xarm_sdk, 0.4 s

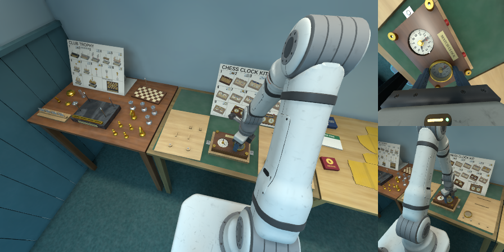R 465 10 61, 1 -1 -100, 85 -53 1, 59. Base. Camera -5 166 764, 60 13 -79, 21 -98 0
arm.set_servo_cartesian([465.4, 9.7, 61.2, 179.5, 0.1, 57.8])
arm.set_gripper_position(455)
base.move(0.0, 0.0, 0.0)

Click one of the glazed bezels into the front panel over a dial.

arm.set_servo_cartesian([465.4, 9.8, 56.8, 179.6, 0.2, 57.7])
arm.set_gripper_position(364)
